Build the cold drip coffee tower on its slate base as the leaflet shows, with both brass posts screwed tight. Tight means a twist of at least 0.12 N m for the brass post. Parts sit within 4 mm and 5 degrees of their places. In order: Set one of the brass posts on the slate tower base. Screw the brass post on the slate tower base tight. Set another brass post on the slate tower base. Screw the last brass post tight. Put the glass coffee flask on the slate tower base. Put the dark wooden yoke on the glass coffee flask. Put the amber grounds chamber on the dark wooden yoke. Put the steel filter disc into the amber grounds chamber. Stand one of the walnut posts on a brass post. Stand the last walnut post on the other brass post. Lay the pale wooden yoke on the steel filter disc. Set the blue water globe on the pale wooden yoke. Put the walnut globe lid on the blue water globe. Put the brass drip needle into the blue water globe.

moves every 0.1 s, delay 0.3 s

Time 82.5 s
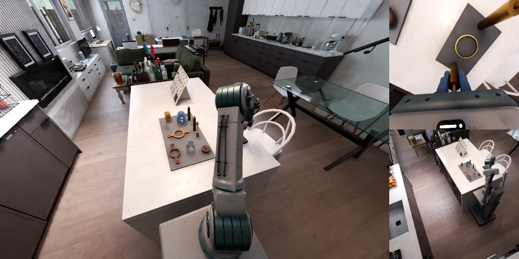C542 R577656408499600499562501579021e530555346 E481542

R499495500501555500500
R499496500501548500500
R499496500501538500500
R499496500501525500500
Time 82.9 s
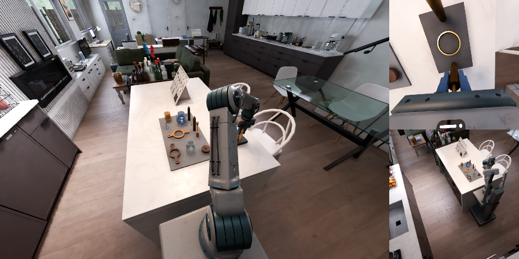C542 R577656408499600499598501520021e523558349 E481542

R499496500501514500515
R499495500501506500514
hold
hold
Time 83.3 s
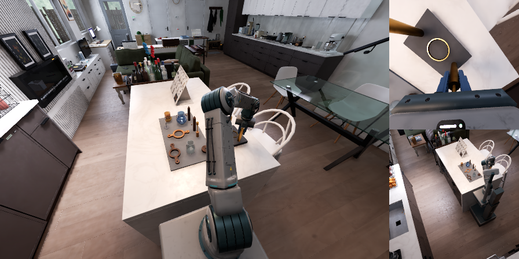C542 R577656408500600499593500462024e519561351 E481542

hold
hold
hold
hold
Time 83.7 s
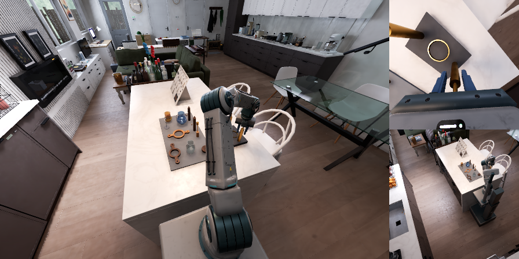C542 R577654408500600500591500459035e519561351 E481542

R500501500500477500500
R500501500500454499500
R501500499499444499500
R501499499499443499500
R500500500500443500500
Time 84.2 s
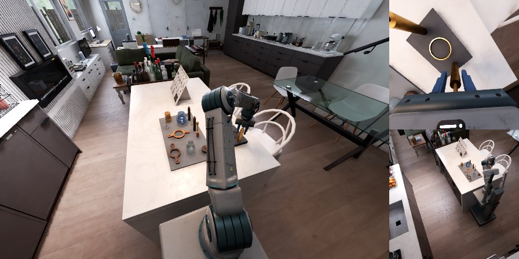C542 R577655408500600500598500479035e520560351 E481542

R501500500500443500500
R501500499499443500500
R500499500499443500500
R500499500500443500500
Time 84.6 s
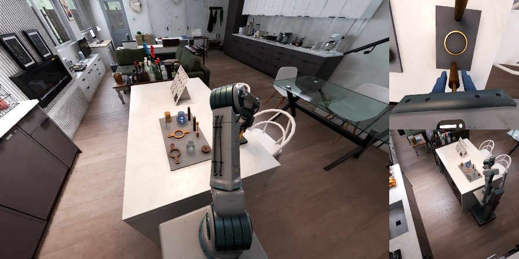C542 R577655408500600500582500557035e526556347 E481542

R500500500500443500500
R500500500500443499500
R500500500499443499500
R500500500499443500500
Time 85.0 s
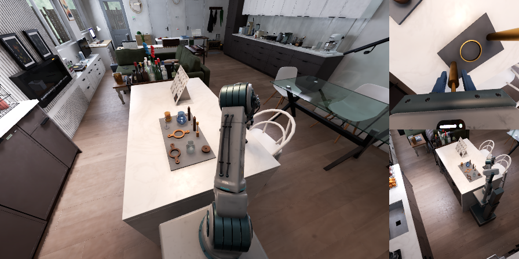C542 R577655408500600500524500597035e532553344 E481542

R501500500499443500500
R501500500499443500500
R500500499499443500500
R500500499500443500500
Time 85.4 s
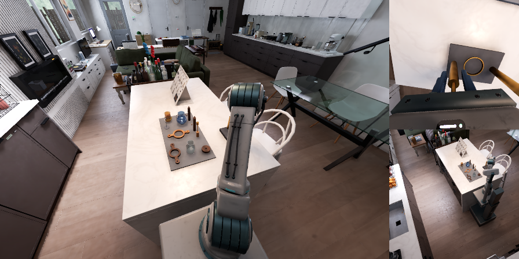C542 R577655408500600500436500577035e539551341 E481542

R500500500500443500500
R500500500499443500500
R500501500499442499500
R500501500499443500500
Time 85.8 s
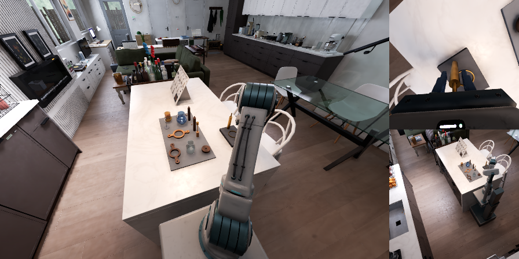C542 R577655408500600500401500516035e545551338 E481542

R500500499499443500500
R500500500499443500500
R500500500500443500500
R500500500500443500500
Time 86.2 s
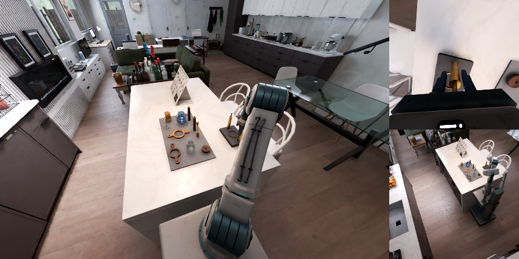C542 R577655408500600500428500431035e552551336 E481542

R500500499499443500500
R500501500499443500500
R500501501499443500500
R500500500499443500500e520506493
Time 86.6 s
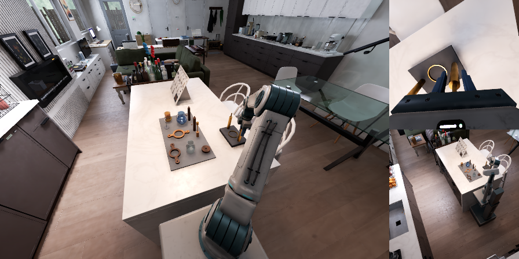C542 R577655408500600500502500400035e558551333 E481542

R500500499499444500500
R501500500500452500500
R500501500500462500500
R499500500500478500500
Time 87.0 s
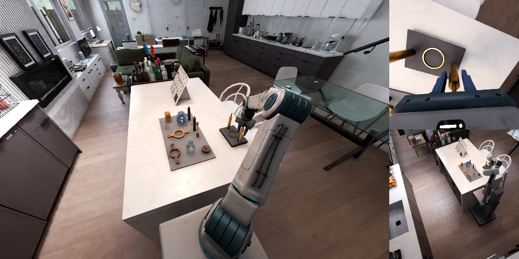C542 R577655408500600500575500434035e565554331 E481542

hold
hold
R500500500500501500464
hold
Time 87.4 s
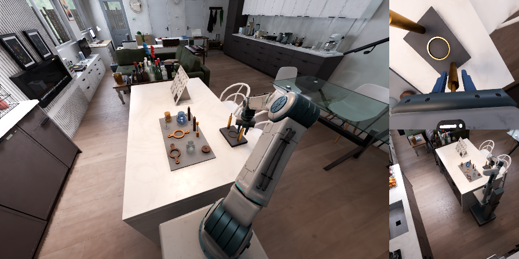C542 R577655408500600500596500473035e570556329 E481542

hold
hold
R501500499499504499500
R501500499500522499500
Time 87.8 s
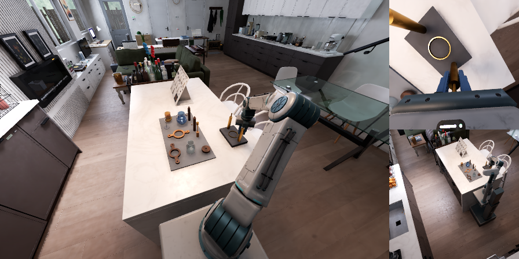C542 R577655408499600501596501473021e570556329 E481542

R501500499500543499500
R501500500500555499500
R501499500500557499500
R501499500500557499500
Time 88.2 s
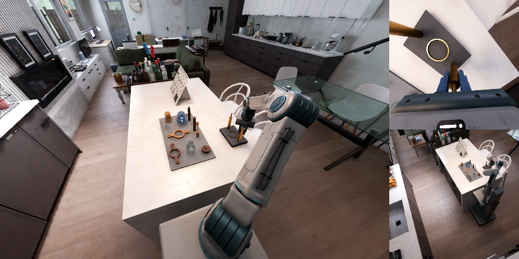C542 R577655408499600501589501454021e570555329 E481542

R501499500501556499500
R501499500501556499500
R501499500501557499500
R501498500501557499500
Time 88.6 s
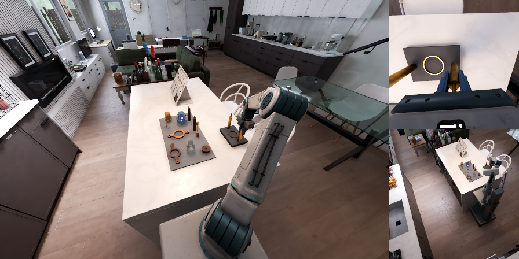C542 R577655408499600500527500404021e563553332 E481542

R501498500501557499500
R501498500501557499500
R501498501501557499500
R501498501501556499500
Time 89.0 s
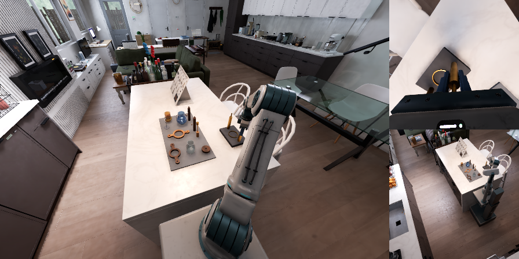C542 R577655407499600499449499414021e556551334 E481542

R501498501501556499500
R501497501501557499500
R501497501501557499500
R501497501501556499500
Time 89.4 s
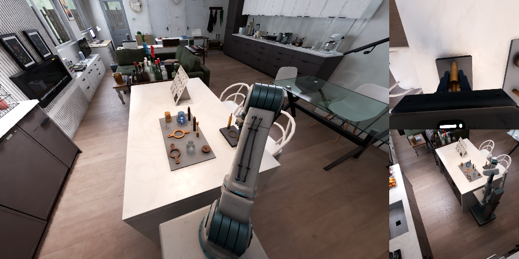C542 R577655407499600499405499469021e550551337 E481542

R501497501501556499500
R501497501501557498500
R501497501501557498500
R502497500501557499500
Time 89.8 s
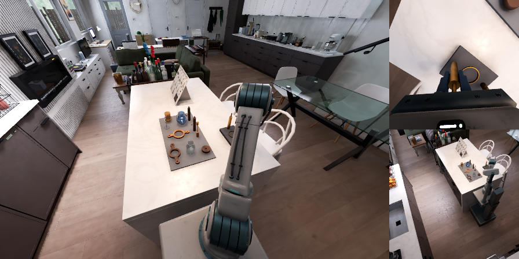C542 R577655407499600499417499556021e543551340 E481542

R502496500501557499500
R501496500501556499500
R501496500501556499500
R501496500500557499500
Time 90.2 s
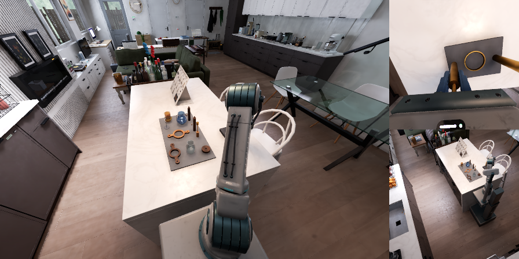C542 R577656407499600499485500599021e537552342 E481542

R501496500500557499500
R500496500500557499500
R500496499500556499500
R500496499500556499500
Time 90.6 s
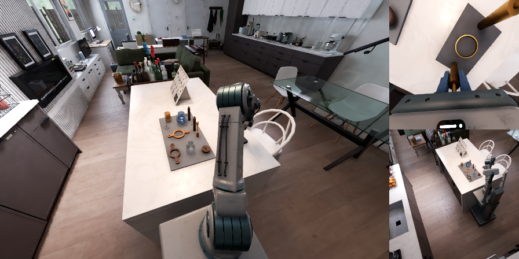C542 R577656407499600500553501585021e531555345 E481542

R499496499500555500500
R499496499500548500500
R499496499500538500500
R499495499500525500500
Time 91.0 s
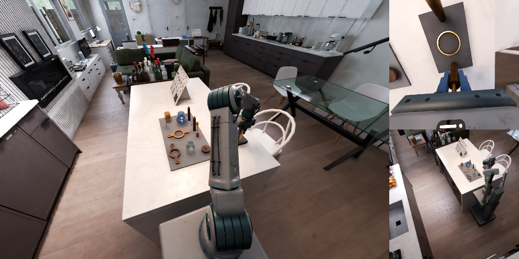C542 R577656407499600500598501520021e524558348 E481542

R499495499500514500514
R499496499500506500500
hold
R500502500500500500500
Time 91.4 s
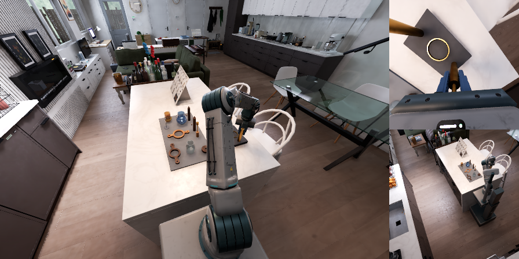C542 R577656407500600500593500462022e520561351 E481542

hold
R500500499
hold
hold
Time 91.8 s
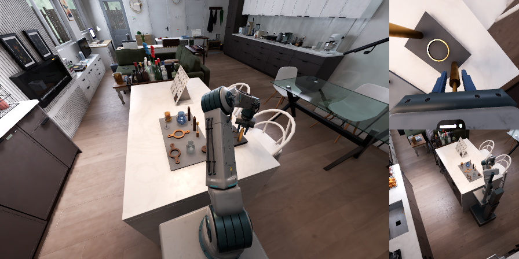C542 R577655407500600500591500459035e519561351 E481542

R500500500500477500500
R500500500500454500500
R501500500500444499500
R501500500500443499500
R500500500499443500500
